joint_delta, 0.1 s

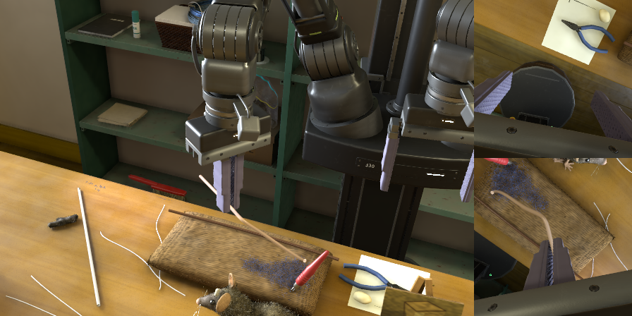R joints 3 24 -2 77 -19 78 136, 555 -315 1030, -1 0 -100, 68 -73 -1, 5. L joints -48 29 -17 90 -9 73 35, 462 -22 1041, 0 0 -100, 0 -100 0, 110. Torso joints 538. Camera 1168 -187 1526, -82 -15 -56, -20 98 3

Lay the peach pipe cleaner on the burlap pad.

R525545489490503450479496 L500500500500500501500500
